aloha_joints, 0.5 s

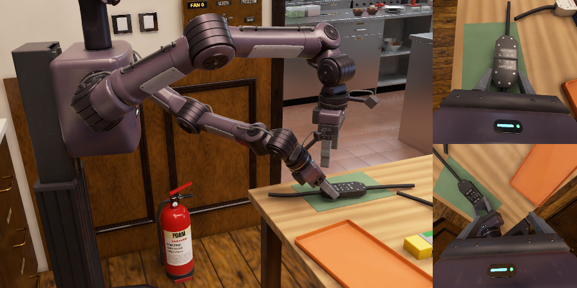R joints 122 19 -136 59 -77 43 -28, 620 -256 184, -1 0 -100, -50 -86 0, 105. L joints 52 -16 -59 52 3 -70 58, 665 -164 27, 69 0 -73, 1 -100 0, 54. Torso joints 690. Camera 250 -1177 625, 9 92 -39, 99 -11 -4
[0.904, -0.283, -1.036, 0.901, 0.061, -1.219, 1.010, 0.49, 2.138, 0.336, -2.377, 1.034, -1.352, 0.754, -0.483, 0.95, 0.690]

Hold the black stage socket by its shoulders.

[0.780, -0.163, -0.928, 1.349, -0.171, -1.349, 0.908, 0.40, 2.137, 0.412, -2.298, 1.199, -1.325, 0.641, -0.342, 0.77, 0.690]
